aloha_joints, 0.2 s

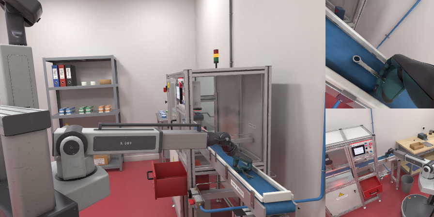R joints 33 83 205 -11 -46 17, 708 -449 896, 2 -2 -100, 70 -72 3, 0, tips 18 36 104, 19 58 103, 6 33 80, -8 30 73, -17 31 64. Torso joints 671. Camera -377 -820 1397, 77 63 -13, 63 -78 -5
[0.583, 1.456, 0.205, -0.194, -0.803, 0.304, 0.00, 0.018, 0.036, 0.104, 0.019, 0.058, 0.103, 0.006, 0.033, 0.080, -0.008, 0.030, 0.073, -0.017, 0.031, 0.064, 0.671]

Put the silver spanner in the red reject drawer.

[0.583, 1.454, 0.205, -0.194, -0.802, 0.305, 0.00, 0.018, 0.038, 0.102, 0.020, 0.056, 0.102, 0.006, 0.033, 0.078, -0.008, 0.029, 0.069, -0.016, 0.031, 0.063, 0.671]
